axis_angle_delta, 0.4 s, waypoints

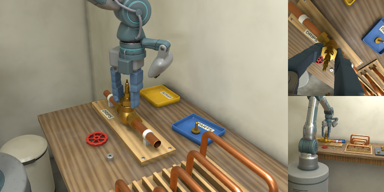R 472 -61 92, 0 0 -100, 51 -86 0, 37. Camera 164 -662 458, 44 77 -46, 87 -49 0

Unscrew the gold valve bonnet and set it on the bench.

position: 1.0 1.5 0.0; rotation: 0.01 -0.01 1.00 55.3; gripper: 0.0
